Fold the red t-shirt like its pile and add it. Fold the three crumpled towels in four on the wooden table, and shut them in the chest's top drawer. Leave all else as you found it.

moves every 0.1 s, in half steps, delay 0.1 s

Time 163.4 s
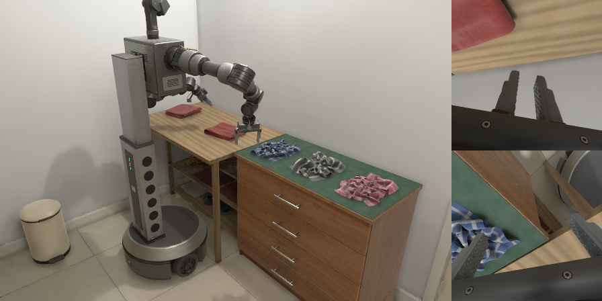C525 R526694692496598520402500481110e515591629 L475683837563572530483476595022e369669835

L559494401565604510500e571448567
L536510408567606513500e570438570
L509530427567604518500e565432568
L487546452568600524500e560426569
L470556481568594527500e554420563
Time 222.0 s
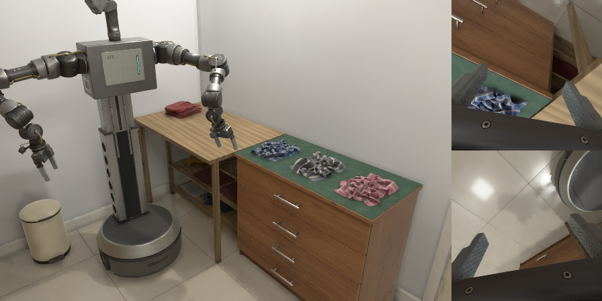C525 R296694610520598502487500599110e234591625 L499695676530594517423513562100e489594712

B503501499
B508501500
B514501499
B519501496
B523500494
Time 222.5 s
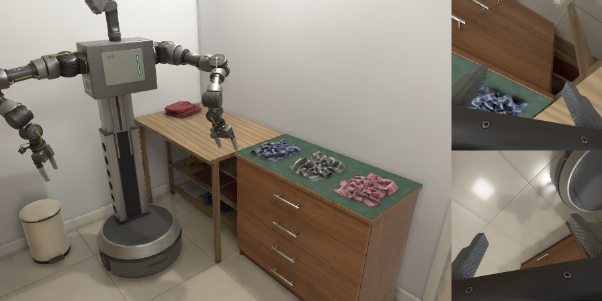C525 R298694607520598502487500599110e236591622 L500694675529594517422513562100e491594710

B528500493
B533500494
B538500494
B542500493
B546500492
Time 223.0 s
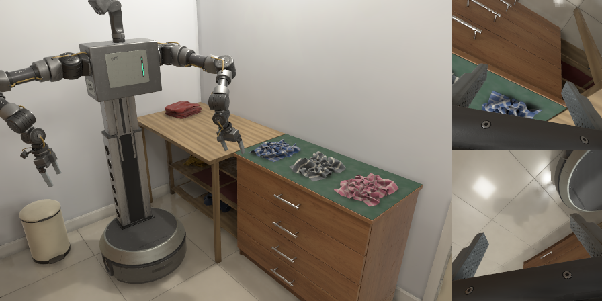C525 R306694595520598502487500599110e244591610 L509694662529594517422513562100e500594698

B551499493
B555499493
B558499494
B561499495
B565499495
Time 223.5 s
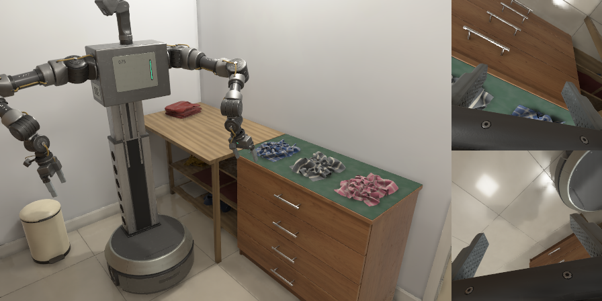C525 R321694573520598502488500599110e259591589 L524695639530594517423513562100e515594674

B568499496
B570499497
B572499497
B574499498
B575499499
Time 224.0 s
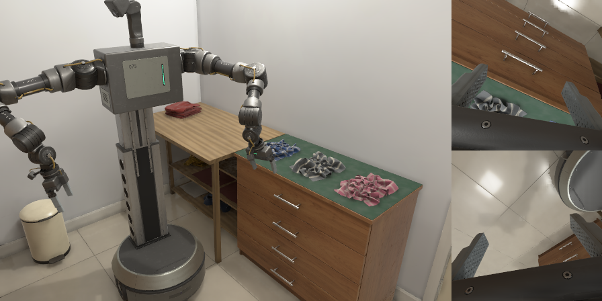C525 R339694544520598502489500599110e278591561 L544695607530594516424513563100e534594643

B576499499
B577499500
B578499500
B578499500
B579499500
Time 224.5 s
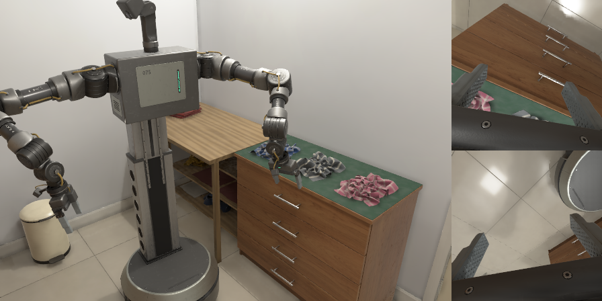C525 R361695512520598502490500599110e299591529 L565695573530594516424513564100e556594609

B577499501
B577500501
B575500500
B574500499
B572499498
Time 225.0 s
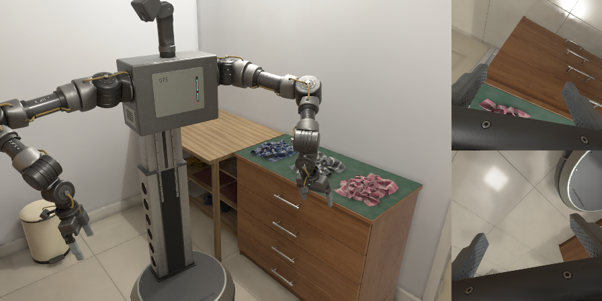C525 R383695478520598502490500600110e321591495 L588695539530594516424513564100e579594575

B570500499
B568500500
B565500500
B562500498
B558500499
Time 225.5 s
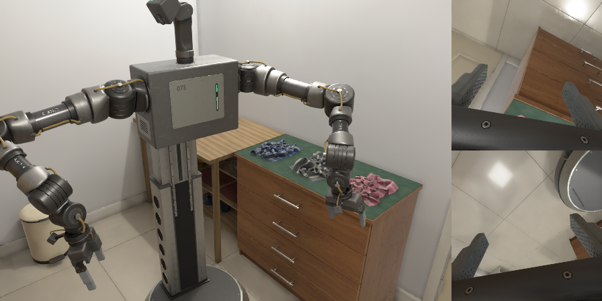C525 R402695448520598502491500600110e340591465 L607695508530594516425513564100e598594544

B555500499
B552500499
B547500499
B542500499
B537500499
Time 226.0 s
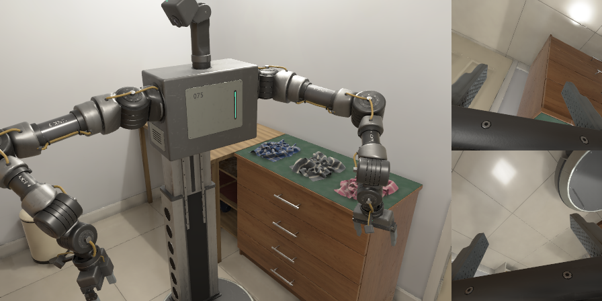C525 R417695424520598502491500600110e355591442 L622695483530594516425513565100e614594520

B534500499
B529500499
B524500499
B518500500
B514500500
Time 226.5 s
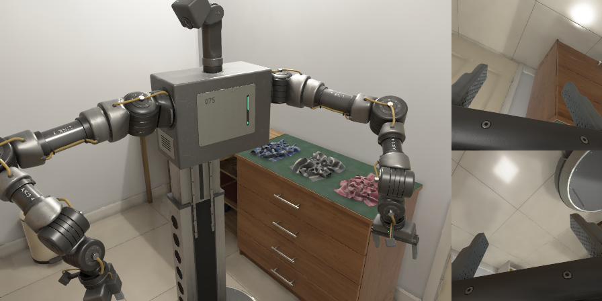C525 R426695411520598502491500600110e364591429 L631695469530594516425513565100e623594505

B509500500
hold
B500500503
B500500509
B500500516
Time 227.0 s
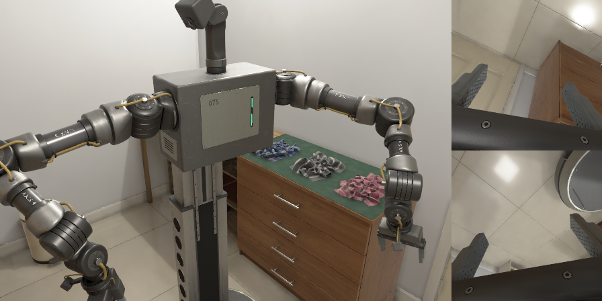C525 R428695407520598502491500600110e367591425 L633695466530594516425513565100e625594502

B500500524
R504500498 B500500530
L503500503 B500500538
B500500544
R501498501 B500500550
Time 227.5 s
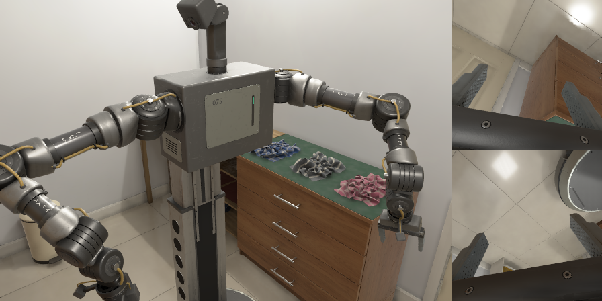C525 R440695402520598504482500598110e377592414 L639695480528594519419513558100e627594516

B500500555
R503500500 B500500560
L501500502 B500500566
B500500570
L499500503 B500500574
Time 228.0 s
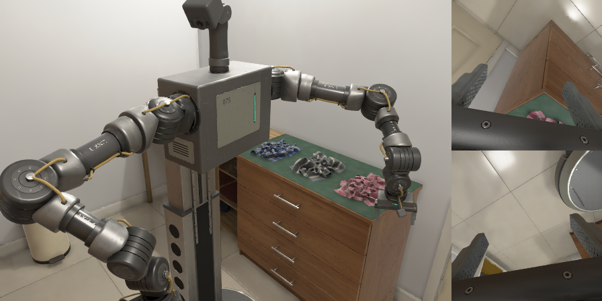C525 R469695396519598508462500593110e405592395 L647695514524594524409513540100e629594546

B500500578
L499500503 B500500582
B500500584
R503498501 B500500585
B500500588
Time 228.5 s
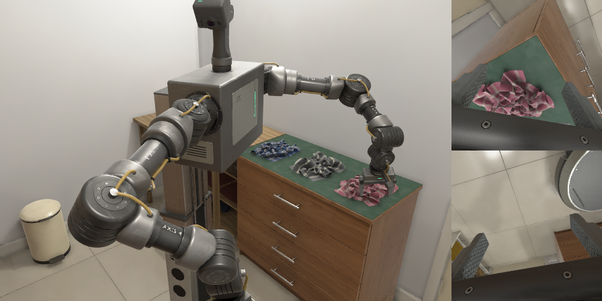C525 R509695398516598513438500578110e447592379 L647695561516594530402513513100e620594586

B500500589
B500500588
B500500587
R498500500 B500500588
B500500587
